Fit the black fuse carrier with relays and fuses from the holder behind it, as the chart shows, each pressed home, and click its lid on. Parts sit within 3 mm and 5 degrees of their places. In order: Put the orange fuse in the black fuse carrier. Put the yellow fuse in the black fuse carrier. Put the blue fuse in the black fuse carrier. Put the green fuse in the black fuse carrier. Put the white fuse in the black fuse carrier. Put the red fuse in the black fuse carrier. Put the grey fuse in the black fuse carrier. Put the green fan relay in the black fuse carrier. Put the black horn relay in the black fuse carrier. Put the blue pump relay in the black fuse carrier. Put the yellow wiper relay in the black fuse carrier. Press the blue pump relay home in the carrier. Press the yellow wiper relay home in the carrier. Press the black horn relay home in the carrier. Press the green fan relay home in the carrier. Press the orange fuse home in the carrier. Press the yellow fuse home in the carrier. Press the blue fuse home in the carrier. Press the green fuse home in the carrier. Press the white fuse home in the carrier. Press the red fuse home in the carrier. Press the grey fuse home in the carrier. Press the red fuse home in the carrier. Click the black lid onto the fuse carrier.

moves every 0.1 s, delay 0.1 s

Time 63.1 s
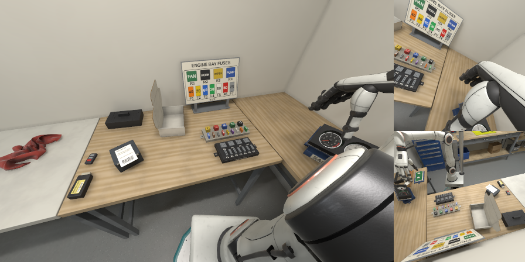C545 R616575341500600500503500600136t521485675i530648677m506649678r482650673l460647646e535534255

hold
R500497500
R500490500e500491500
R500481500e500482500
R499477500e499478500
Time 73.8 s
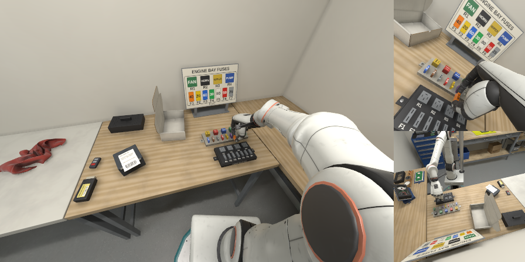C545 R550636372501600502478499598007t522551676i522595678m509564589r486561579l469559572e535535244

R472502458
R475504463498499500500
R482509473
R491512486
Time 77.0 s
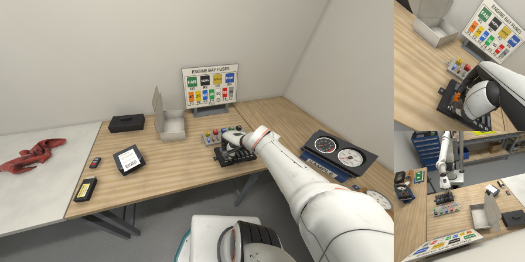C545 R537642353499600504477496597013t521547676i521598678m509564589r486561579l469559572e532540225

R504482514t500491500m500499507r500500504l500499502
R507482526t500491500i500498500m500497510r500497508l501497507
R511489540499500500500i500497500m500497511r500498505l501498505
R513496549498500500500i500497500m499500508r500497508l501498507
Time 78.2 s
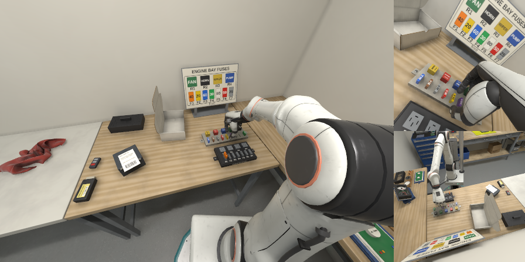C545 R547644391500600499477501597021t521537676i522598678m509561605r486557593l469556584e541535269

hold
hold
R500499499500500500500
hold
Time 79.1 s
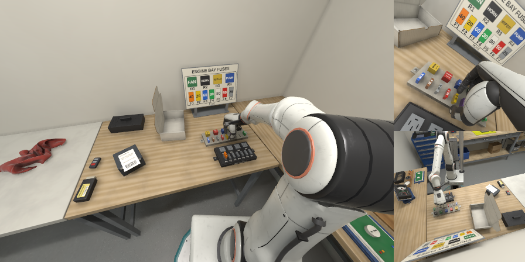C545 R546649393500600500477500597021t521537676i522598678m509561605r486557593l469556584e542536272

hold
hold
hold
hold
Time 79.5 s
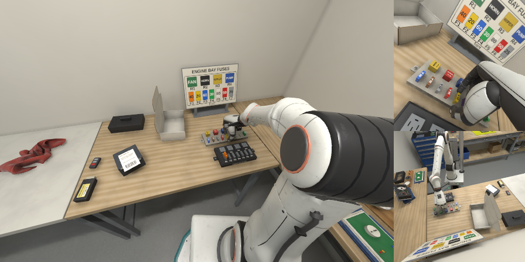C545 R546650393500600500477500597021t521537676i522597678m509561605r486557593l469556584e542536273

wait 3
Rt500503500i499497500
hold
Ri500497500
Rt500503500i500496500
Ri500496500
Rt500503500i500501500
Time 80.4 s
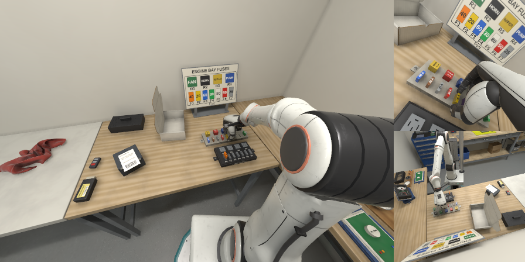C545 R546650393500600500477500597016t521541676i521595678m509561605r486557593l469556584e542536273

Rt500503501
hold
Rt500503500
R500499499t500505500
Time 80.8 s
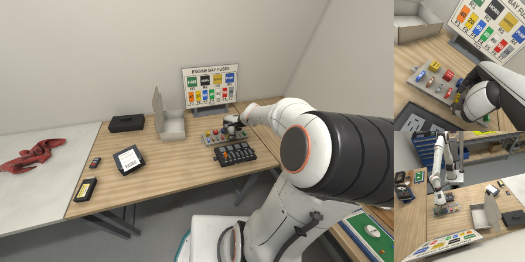C545 R546650393500600500477500597014t522544677i522596678m509562605r486557593l469556584e542536273

Rt500505500
Rt500504500
Rt500500499
Rt500509497i501489498m500500498r500500498l501500499
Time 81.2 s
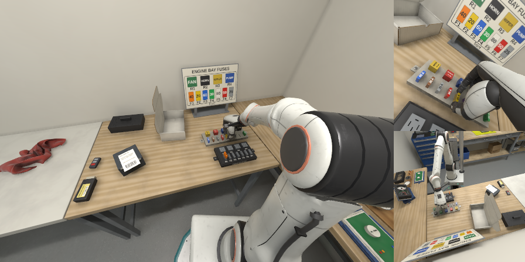C545 R546650393500600500477500597010t522548677i522597678m509562605r486557593l469556584e542536273

Rt502520493i503479494m500499495r500500496l501501496
Rt503527490i504472491r500500496
Rm500500495r500500496l501501496
Rm500500495r500500496l501501497
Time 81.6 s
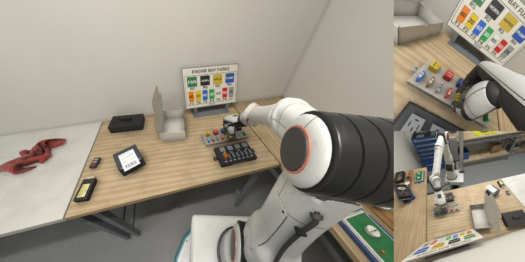C545 R546650393500600500477500597006t522550676i522594677m509561601r486557590l470556580e542536273

Rr500501496l501501497
Rm500500496r500501496l500501497
Rm500500496r500501496l500501497
hold
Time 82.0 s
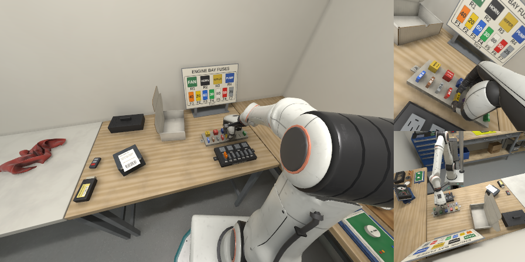C545 R546650393500600500477500597006t522550676i522594677m509561595r486558585l470558577e542536273

R500496499m500501496r499501496l500501497
R500489499
R500479499
R500470499m500502498r500502498l500501499
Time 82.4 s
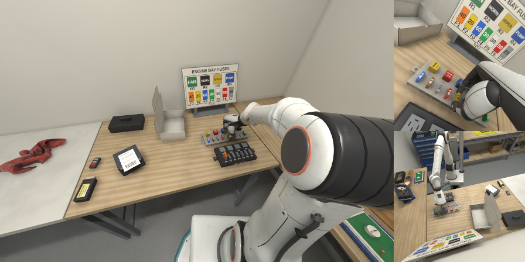C545 R546647393500600500477500597007t522550676i522594677m509562591r486559581l469559573e541535270

R500464493
R499462482
R498469469
R497483455
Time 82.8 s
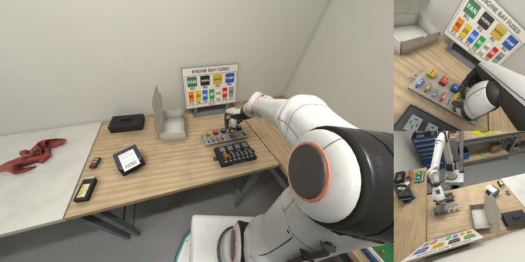C545 R545632388500600501477499597008t522550676i522594677m509564589r486560579l469560572e539534257

R496496446
R496500443
R496506447
R496515453
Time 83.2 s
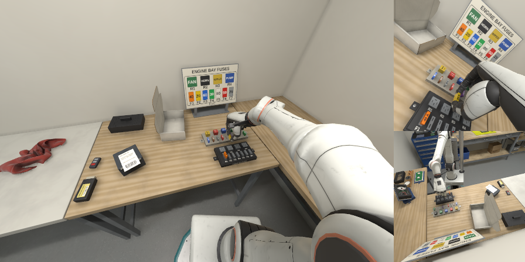C545 R544629366500600502478498597008t522550676i522594677m509564589r486560579l469560572e533537234

R498521466498499500500
R499523483
R500518496
R501510499
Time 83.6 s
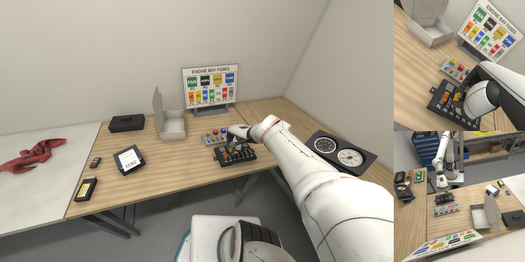C545 R543638354500600501477499597008t522550676i522594677m509564589r486560579l469560572e531539229

R501502500
hold
hold
hold
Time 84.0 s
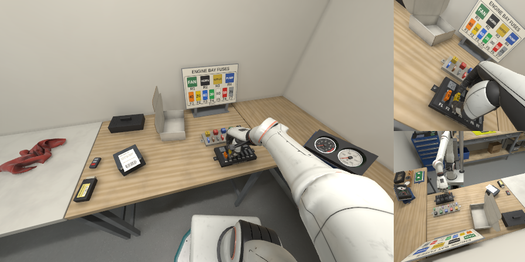C545 R543639354500600500477500597008t522550676i522594677m509564589r486560579l469560572e531539229

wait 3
R501502500
R501504500501500501500
R500505500
R500506500
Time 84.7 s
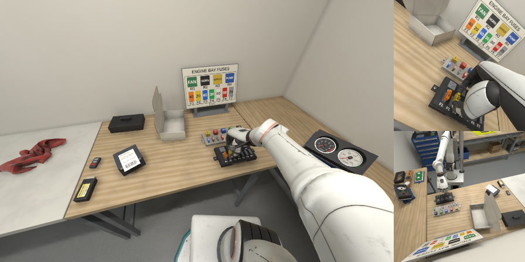C545 R543641354499600501477499597008t522550676i522594677m509564589r486560579l469560572e531539230

R500507500
R501507500
R500506499
R500507499
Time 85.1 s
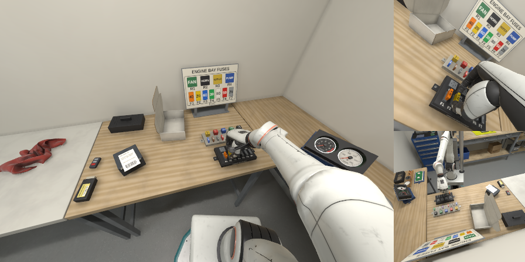C545 R543643355499600501477499597008t522550676i522594677m509564589r486560579l469560572e531538231

R500507499
hold
hold
R500503500t502518494i503480494
R500501500t501506498i501493498
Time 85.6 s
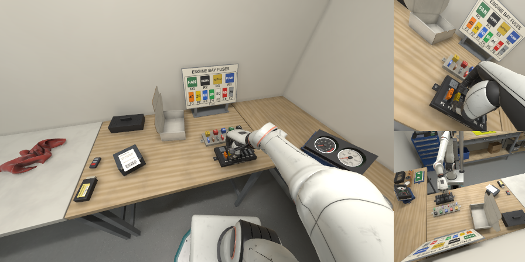C545 R543643355499600502477498597008t522550676i522594677m509564589r486560579l469560572e531538231

R500500500t500499500i500501500
Rt500499500i500501500
R500499500t500499500i500502500
R500496500t500498500i500502500
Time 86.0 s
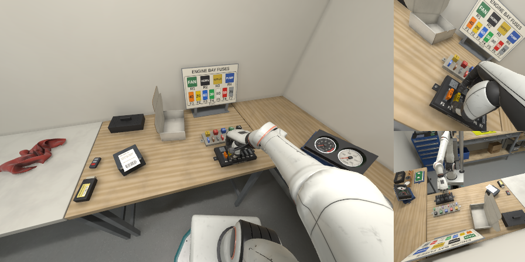C545 R543643355499600501477499597011t522548676i522596677m509564589r486560579l469560572e531538231

R500490500t500497500i500503500
R499485502i500502500
R492482510t500495500i500501500m500499504r500499502l500499502
R483482519t500492500i500499500m500498509r500496505l501497507
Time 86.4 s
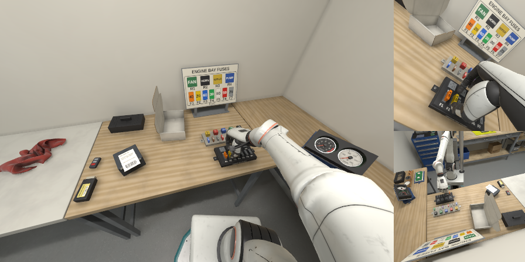C545 R542639355499600501477499597015t521545676i522599677m509564589r486560579l469560572e532539230

R473489530t500493501i500498501m500497511r500498509l500498505
R467496537499500499500t500495501m500499510r500499506l501498507
R464499540i500498500m500500503r500500503l501498505
R464501540t500499500m500500503r500500503
